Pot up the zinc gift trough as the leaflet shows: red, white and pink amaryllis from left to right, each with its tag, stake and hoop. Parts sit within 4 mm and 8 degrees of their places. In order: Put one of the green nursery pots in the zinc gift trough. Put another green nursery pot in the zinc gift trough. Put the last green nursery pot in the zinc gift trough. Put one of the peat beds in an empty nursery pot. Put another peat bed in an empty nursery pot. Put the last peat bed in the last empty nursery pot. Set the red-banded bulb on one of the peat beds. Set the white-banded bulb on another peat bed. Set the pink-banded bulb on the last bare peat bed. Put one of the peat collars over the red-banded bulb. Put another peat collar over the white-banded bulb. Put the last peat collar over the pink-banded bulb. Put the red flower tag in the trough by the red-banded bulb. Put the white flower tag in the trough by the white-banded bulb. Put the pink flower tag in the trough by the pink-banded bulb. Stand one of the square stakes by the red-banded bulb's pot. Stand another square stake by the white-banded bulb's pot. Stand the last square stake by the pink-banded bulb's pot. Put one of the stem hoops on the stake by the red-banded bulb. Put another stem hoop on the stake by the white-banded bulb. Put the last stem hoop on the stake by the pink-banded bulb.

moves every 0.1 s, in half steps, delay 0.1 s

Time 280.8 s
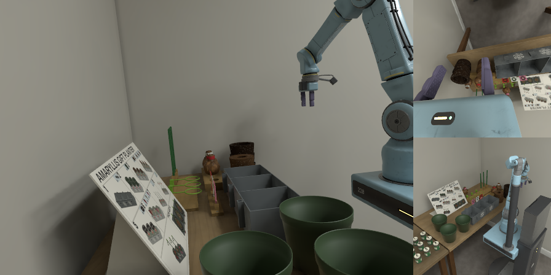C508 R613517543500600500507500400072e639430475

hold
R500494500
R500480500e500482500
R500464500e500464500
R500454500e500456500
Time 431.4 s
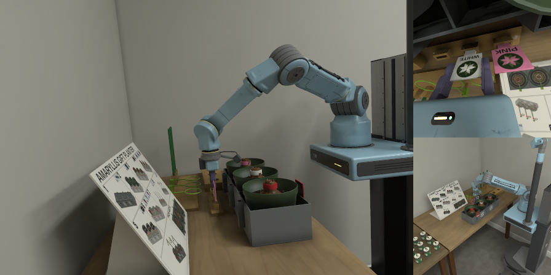C508 R504575485500600500508500400049e569479466

R499446499500500500500
R500454500
R501468501
R500486500
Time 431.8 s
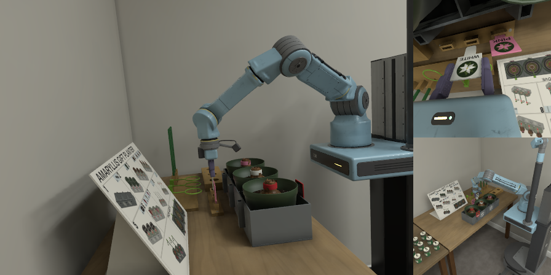C508 R504566485500600500508500400049e571473467

hold
R500500500
R500500500
R500498500
R501490499
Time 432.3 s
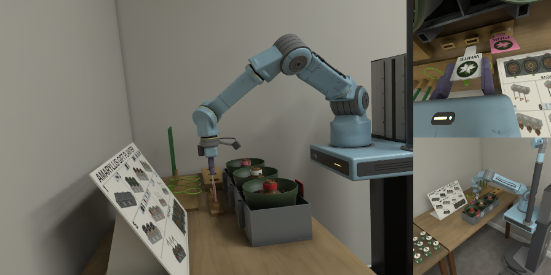C508 R504565485500600500508500400049e571473467

R506478497
R517460497e523472494
R530444493e537456491
R549432484e554440488
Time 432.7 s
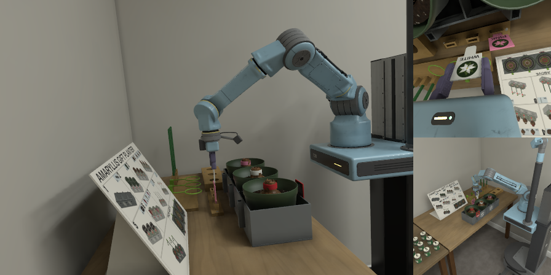C508 R507557484500600500508500400049e576466466

R565428479e568432488
R576430476e578432489
R583434475e586432492
R587438473499498499500e588436496
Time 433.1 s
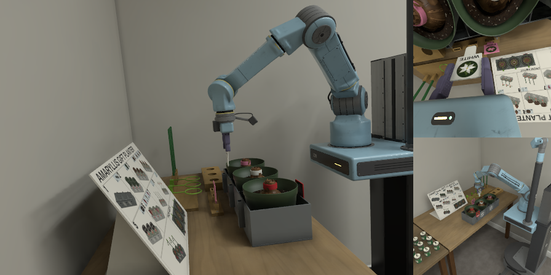C508 R523542479500600500508500400049e593451463

R590442473
R592448472
R592458472
R592480472e586464503
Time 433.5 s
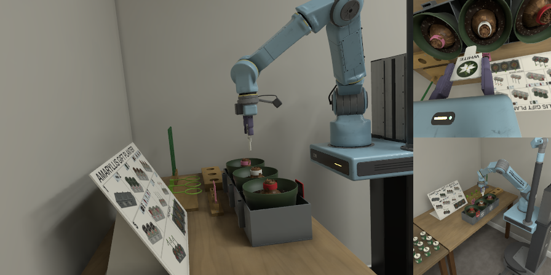C508 R540531474500600499508499400049e608441464

R587504473e573480493
R570540477501498499500
R549568484
R530590490
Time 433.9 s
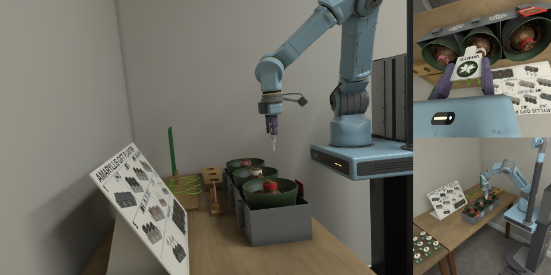C508 R557535469500600499509499400049e623436463

R516598496e467544462
R506590500499500501500e461546465
R500572500e464540474
R500550500
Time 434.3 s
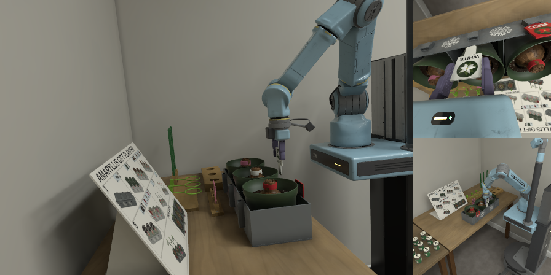C508 R560557468500600499509499400049e615447454

R500530500
R501512501
hold
R500500500
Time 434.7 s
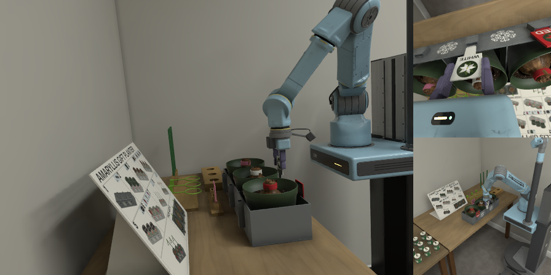C508 R560561468500600499509499400049e613449453

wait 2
R499506499
R499514499
R499514499
R500508500
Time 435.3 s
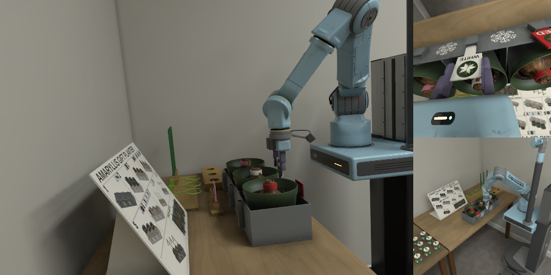C508 R560563468500600499509499400049e612451452

R503504500
R506502500
R506504500
R506504500
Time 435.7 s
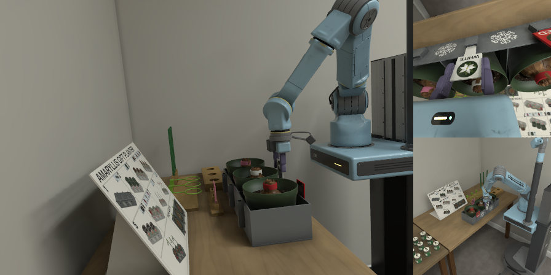C508 R561563468500600499509499400049e612451452

R500506500
R497508500
R497508500
R497502500
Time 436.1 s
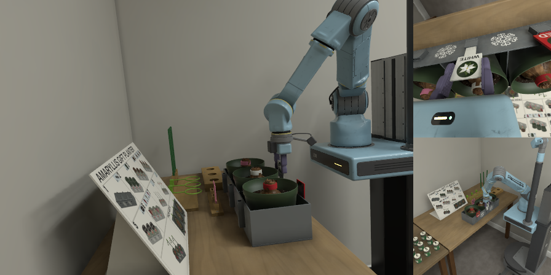C508 R561565467500600499509499400049e611452451

hold
hold
R500510500
R500522500
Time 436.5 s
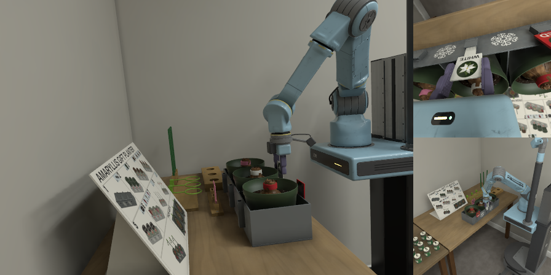C508 R561566467500600499509499400049e610453451

R500528500
R500524500500500500510
R500514500500500500509
hold
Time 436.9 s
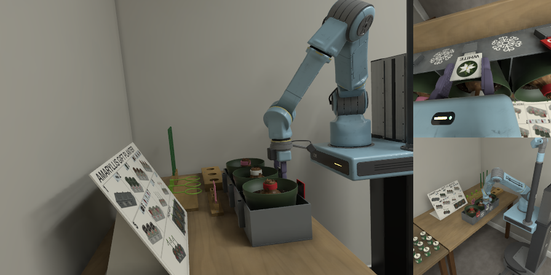C508 R560571467500600499509499400058e607456450

hold
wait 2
R500492497
R500480494e517492500
R500462494e526480505
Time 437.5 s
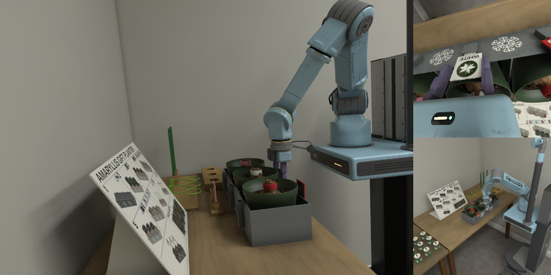C508 R560570467500600499509499400058e609455450

R497446497e528468514
R480442500
R459450499
R431466499
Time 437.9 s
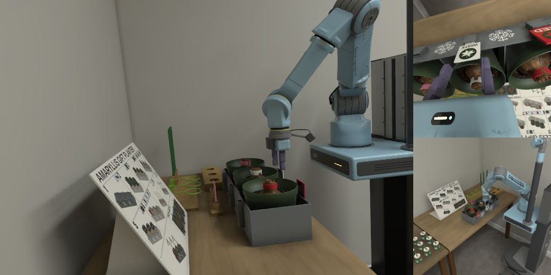C508 R558559467500600499509499400058e612449453

R412480501
R404494501e439538499
R400502500
R398508498
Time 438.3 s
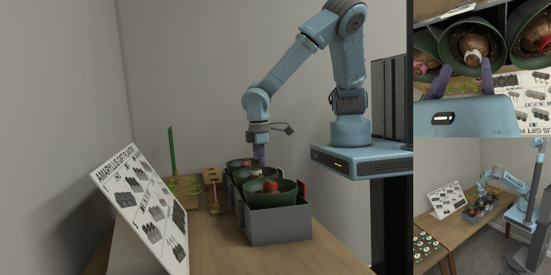C508 R539555467500600499509499400058e600456454

R398510501500500500500
R404512501
R407516501e434558511
R422520500e445556508
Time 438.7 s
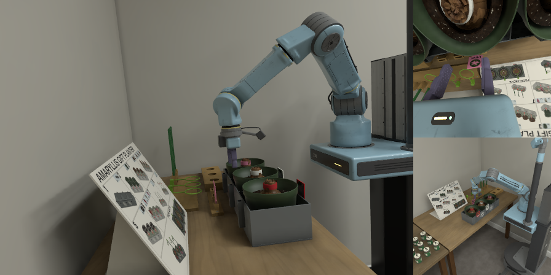C508 R517557467501600499510499400058e584467457

R439524499501500501500e455548509
R462522499
R480516500
R493508499
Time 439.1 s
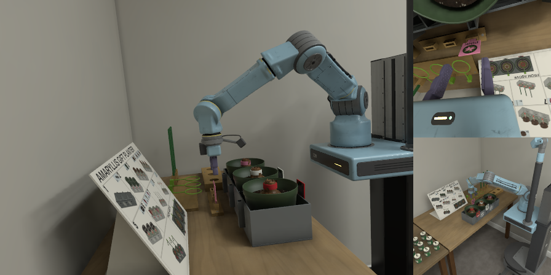C508 R505562467501600500510500400058e577475459

hold
hold
R500500500
R500502500
R500508500500502500500
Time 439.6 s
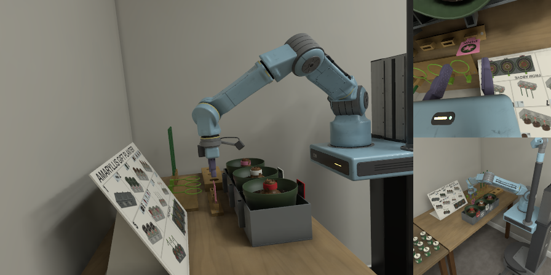C508 R505562467500600500510500400058e577475459

R501518501
R501534501500502500500
R501546501
R501550501500502500500
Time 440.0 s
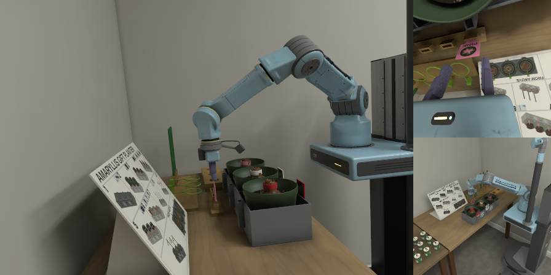C508 R505568467500600500508500400058e575479458

R500548503
R501536501
R500524500
R499512501
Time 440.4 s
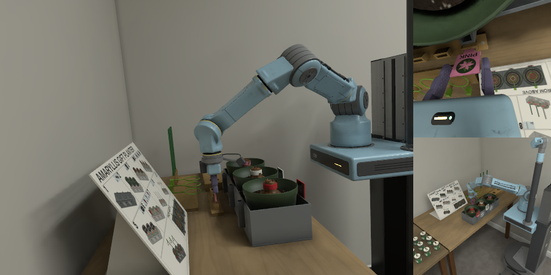C508 R505577467500600500507500400058e573484458

R499504501
hold
R500498500499500501487
hold
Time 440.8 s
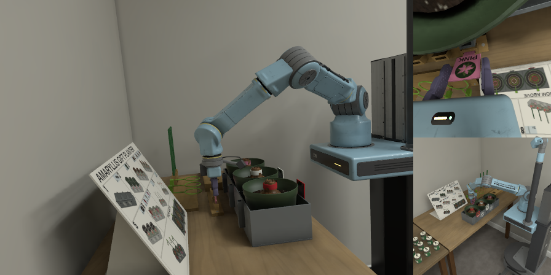C508 R505578468500600500507500400058e573484458

hold
hold
hold
hold
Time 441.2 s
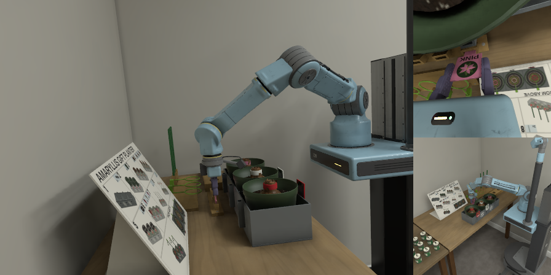C508 R505578468500600500507500400049e573483458

R501498499499500499495
R501490499
R500476497e507488498
R500458497500500500500e513478498
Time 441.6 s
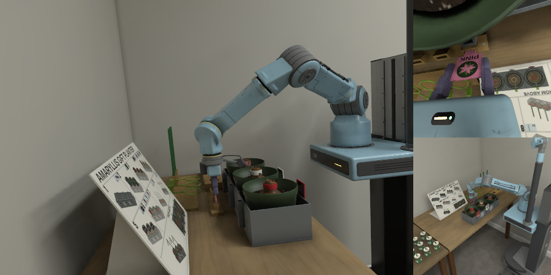C508 R505575468500600499507499400049e574482458

R500446497e514468503
R500452500e510472504
R500468503
R500486500
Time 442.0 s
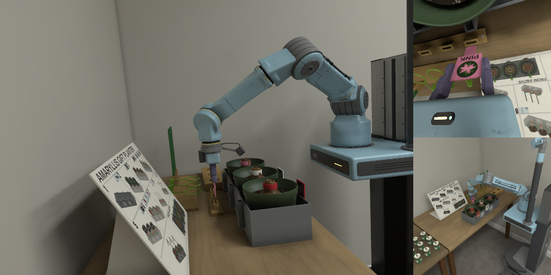C508 R505566468500600499507499400049e576477459

hold
R500500500
hold
hold
R501490501
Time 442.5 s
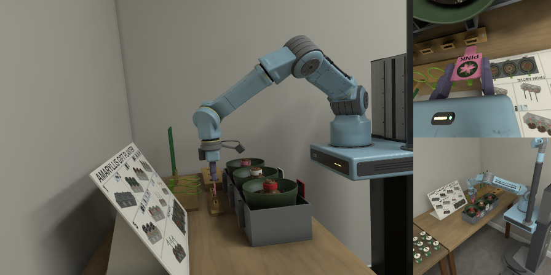C508 R505565468500600499507499400049e576476459

R503478503
R510460507
R519446513
R533432524
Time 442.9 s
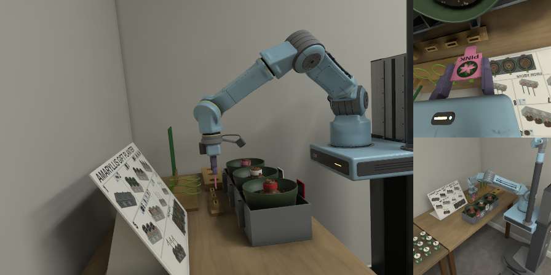C508 R507557469500600499507499400049e579470460

R546428536e544432512
R557430542e550428515
R566436547500498500500e553426521
R570442551e555426526
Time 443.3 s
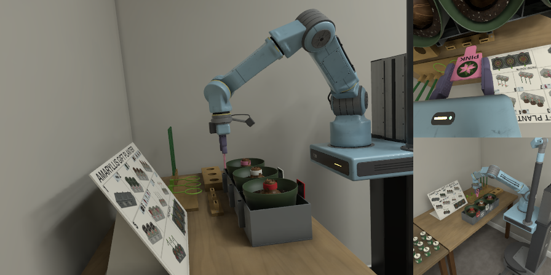C508 R519542478500600499508499400049e590453463

R571448553e554432528
R573452554e556434532
R576456557e557438536
R577464558e557442542
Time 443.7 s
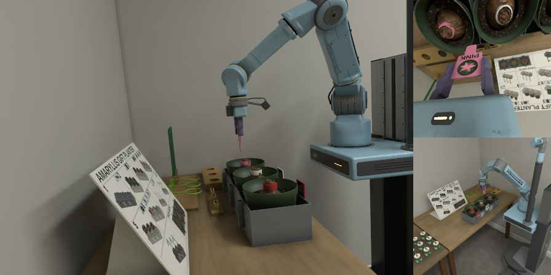C508 R535531490499600499508499400049e602439470

R578474557e554446542
R574496553e540460536
R567522549e522476529
R551556539500500500500e492498514
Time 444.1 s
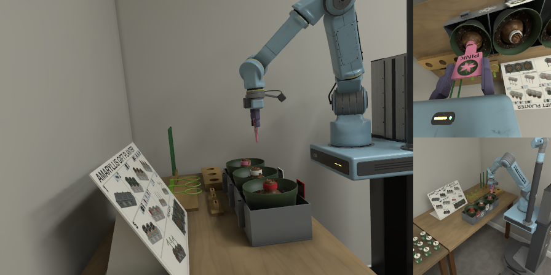C508 R551531502500600499508499400049e611430479

R537580528e462516499
R521592518e440530489
R510594510500498500500e431540488
R504582504e436542491
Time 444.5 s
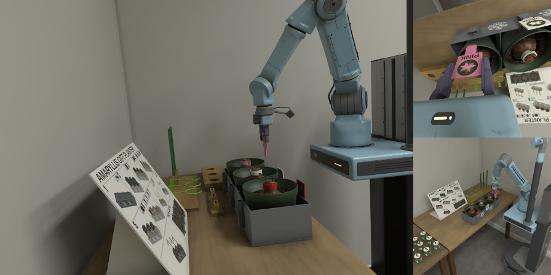C508 R557550506500600498509498400049e600436478

R501566501
R501546499
R500528500
R500512500
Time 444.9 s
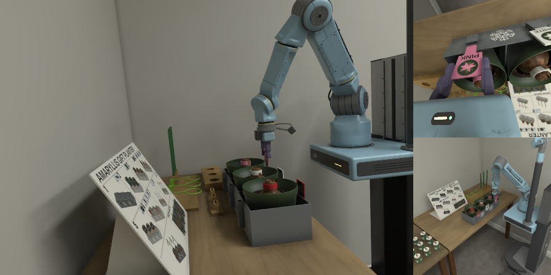C508 R557560506500600498509498400049e592441477

hold
hold
R499502499501502501500
R497506500
R497508500
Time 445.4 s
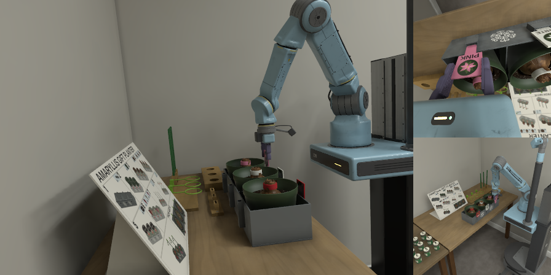C508 R557561506499600499509499400049e590442476

R499508501
R503504500
R506502500
R506502500
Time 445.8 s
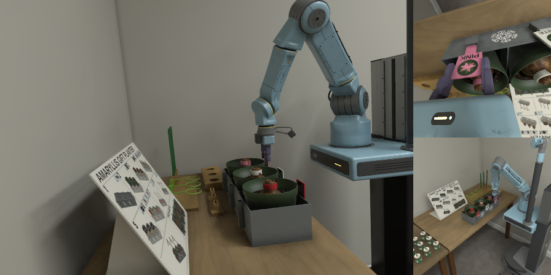C508 R557563506499600499509499400049e590443476

R503502500
R500506500501500499500
R497510500
hold
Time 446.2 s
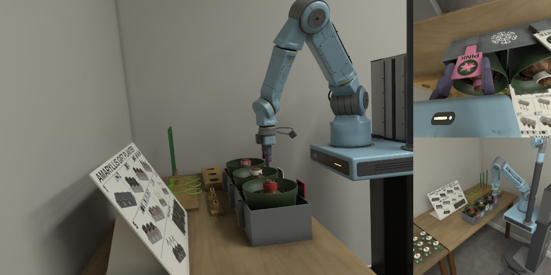C508 R557564506499600500509500400049e589444476

R499502499
hold
hold
R499510501
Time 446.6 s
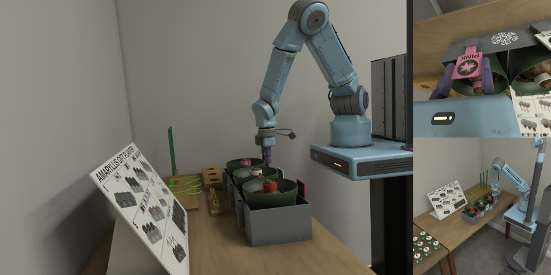C508 R557564506499600500509500400049e589444476

R500522500
R500526500
R501524501500500500510
R501514501500500500509
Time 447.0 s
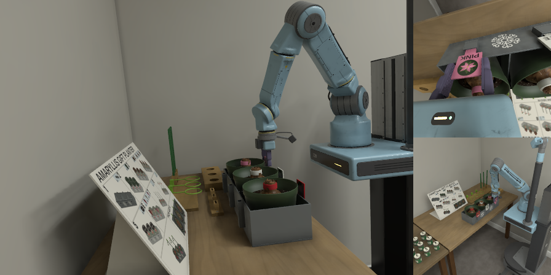C508 R557569506499600500509500400049e584447476

hold
hold
hold
hold
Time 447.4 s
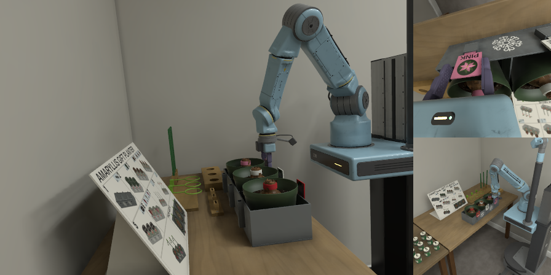C508 R557570506499600500509500400058e584448476

hold
hold
hold
hold
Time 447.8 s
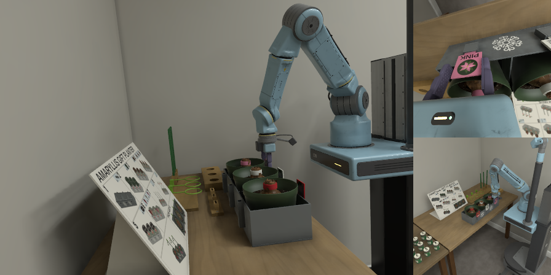C508 R557570506499600500509500400058e584448476

hold
hold
hold
hold
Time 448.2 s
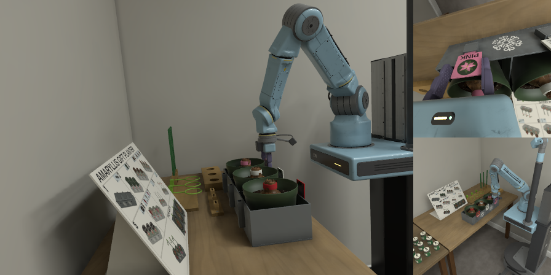C508 R557570506499600500509500400058e584448476

hold
hold
hold
R500492497
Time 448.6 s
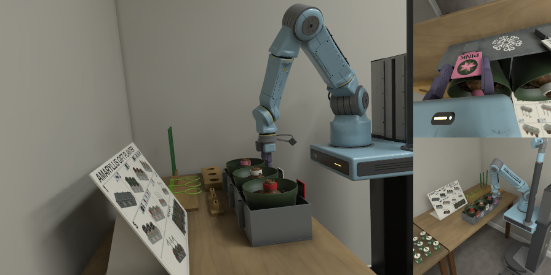C508 R557570506499600500509500400058e584448476

R500480494
R500462494
R497450497500502500500e540470497
R489452506499514499500e532480493
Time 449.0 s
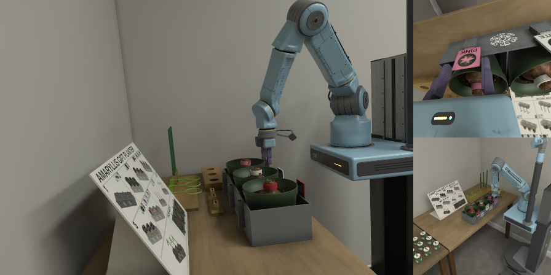C508 R557562505499600500508500400058e590443476

R482460510499528496466e518494490
R475470514500534494500
R468474516500536494500
R465476519500536494500
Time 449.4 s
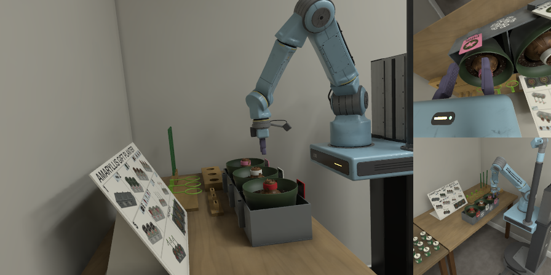C508 R551555508503600499484499401031e592443474

R465478519500536494500
R465480519497536494500
R463480517497536494500
R465482519497536494500
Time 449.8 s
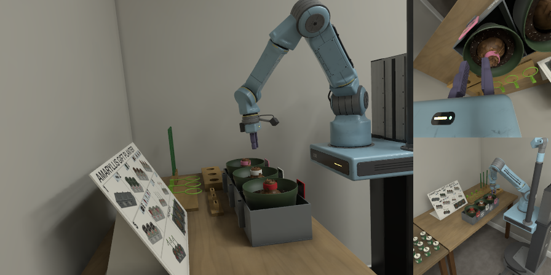C508 R544550512506600496458500409024e588446474

R463482517497536497500
R461482520497536497500e475518506
R462482519496536496500e473520507
R463482517496536496500e472516512
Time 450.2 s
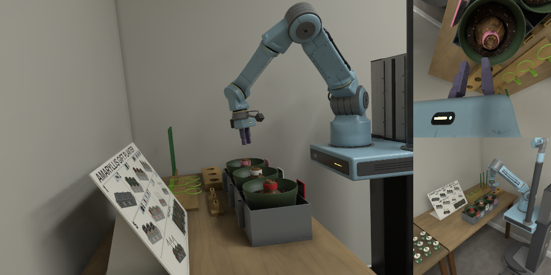C508 R535546516508599492434499425024e582450476

R462482519496536496500e473514513
R462482519494536497500e473516516
R462484519494536497500
R461482520496536499500
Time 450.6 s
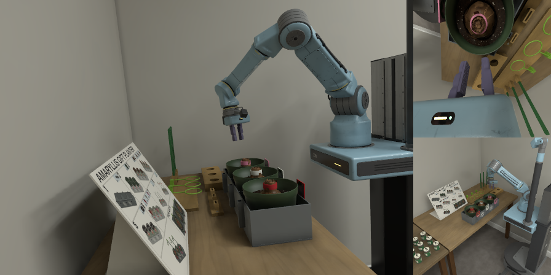C508 R527542520508599486416499446024e576453479

R461484517496536499500
R461484517496536499500
R462484519496536499500
R461482520493536499500
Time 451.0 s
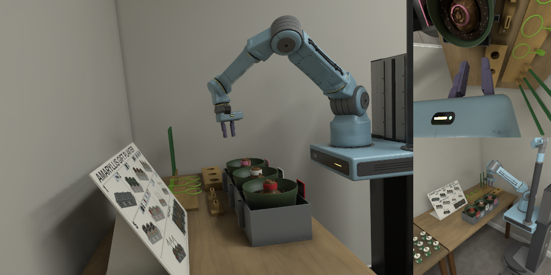C508 R519538524505598482404499471024e571456483

R461482520493536499500
R459482519494536500500
R461482517496536501500
R461482520496538501500e479520513
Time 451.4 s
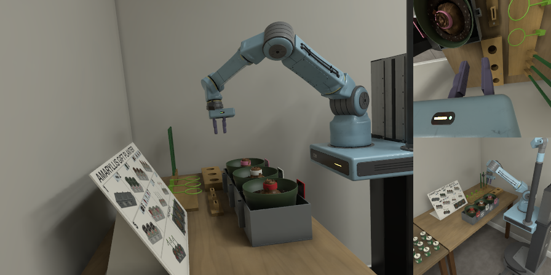C508 R511534528500597477400499495024e568458487

R459484519493536502500e479522513
R459484519493536502500
R461482520496536501500
R459482519494536503500
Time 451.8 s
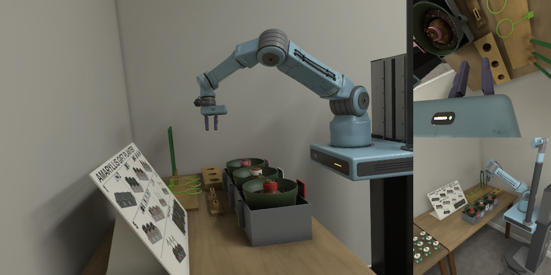C508 R501530533492596474404499526024e562464491

R459484519494536503500
R461484520494536503500
R461482520496536504500
R461482520496536504500
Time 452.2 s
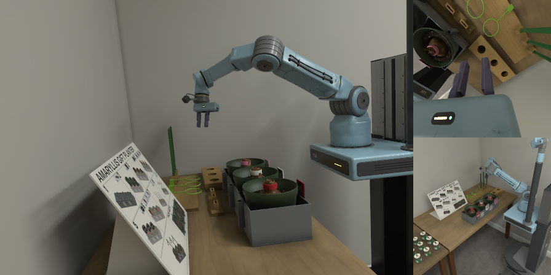C508 R492526538483595474415499552024e558468494

R459484522496536504500
R458484520496536504500e482530507
R459484522497536503500
R459484522499536504500
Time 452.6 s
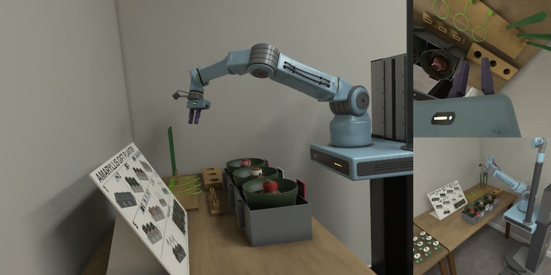C508 R483523542474594477432499573024e555473497

R459482522497536506500
R458484520497536506500
R458486523497536506500
R461488523499536507500
